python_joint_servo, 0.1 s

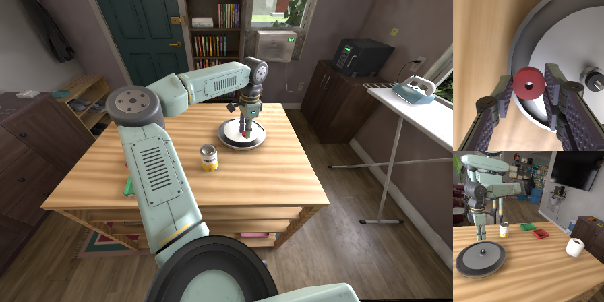R joints -26 110 90 90 69 90 -158, 727 -199 95, -1 0 -100, 100 5 -1, 33. Torso joints 561. Base. Camera 235 -15 520, 67 -13 -73, -19 -98 0
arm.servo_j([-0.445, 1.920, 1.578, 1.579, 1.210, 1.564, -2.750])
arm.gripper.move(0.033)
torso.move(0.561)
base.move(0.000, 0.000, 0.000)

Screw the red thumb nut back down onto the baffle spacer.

arm.servo_j([-0.346, 1.915, 1.650, 1.366, 1.219, 1.569, -2.886])
arm.gripper.move(0.027)
